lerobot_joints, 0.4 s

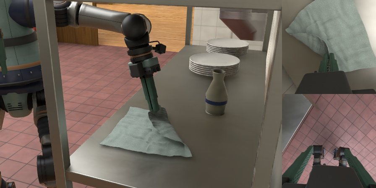R joints 103 3 -83 80 -78 100 -101, 408 43 173, 0 0 -100, 0 -100 0, 80. L joints 62 69 -53 90 65 -90 -37, 490 485 60, 24 20 -95, -75 -58 -31, 3. Torso joints 149. Camera 1262 288 432, -90 19 -38, 20 98 0
{"right_j1.pos": 103.4, "right_j2.pos": 3.1, "right_j3.pos": -82.6, "right_j4.pos": 80.3, "right_j5.pos": -78.0, "right_j6.pos": 100.1, "right_j7.pos": -100.8, "right_grip.pos": 100, "left_j1.pos": 61.6, "left_j2.pos": 69.4, "left_j3.pos": -52.9, "left_j4.pos": 90.2, "left_j5.pos": 65.3, "left_j6.pos": -89.9, "left_j7.pos": -36.6, "left_grip.pos": 3, "t1.pos": 149.2}

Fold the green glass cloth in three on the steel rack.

{"right_j1.pos": 103.4, "right_j2.pos": 3.1, "right_j3.pos": -82.6, "right_j4.pos": 80.3, "right_j5.pos": -78.0, "right_j6.pos": 100.1, "right_j7.pos": -100.8, "right_grip.pos": 100, "left_j1.pos": 53.2, "left_j2.pos": 81.8, "left_j3.pos": -52.8, "left_j4.pos": 99.6, "left_j5.pos": 73.8, "left_j6.pos": -77.4, "left_j7.pos": -51.0, "left_grip.pos": 6, "t1.pos": 149.2}
